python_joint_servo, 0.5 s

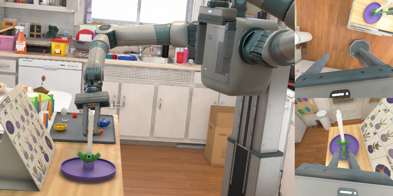R joints 82 43 -109 107 82 -23 8, 610 -58 1007, 23 67 -71, 85 -49 -19, 30. L joints 121 70 -86 125 119 -111 60, 403 380 1343, 0 0 -100, 0 -100 0, 128. Torso joints 863. Camera 1136 1488 1519, -43 -88 -22, -90 42 9
right.servo_j([1.437, 0.745, -1.910, 1.869, 1.435, -0.406, 0.133])
right.gripper.move(0.030)
left.servo_j([2.112, 1.230, -1.498, 2.175, 2.074, -1.931, 1.046])
left.gripper.move(0.128)
torso.move(0.863)

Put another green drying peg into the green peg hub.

right.servo_j([1.482, 0.833, -1.903, 1.933, 1.520, -0.440, 0.054])
left.servo_j([2.114, 1.231, -1.498, 2.177, 2.075, -1.931, 1.048])
